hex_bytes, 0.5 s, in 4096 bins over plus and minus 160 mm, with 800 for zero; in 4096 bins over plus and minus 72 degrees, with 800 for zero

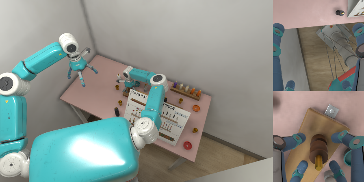R -56 1103 731, 0 100 0, 70 1 71, 58, tips 0 -36 123, 36 0 124, 0 36 123, -35 0 123. L -295 692 554, 0 100 0, 97 0 24, 126, tips 0 73 123, 73 0 123, 0 -73 123, -73 0 123. Base. Camera 1177, 0 84 54, 100 0 0

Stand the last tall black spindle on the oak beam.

8296B94808008016BB8A1800800800800800800800800800800800800800800800800800800000800800800800800800800800800800800800800800800
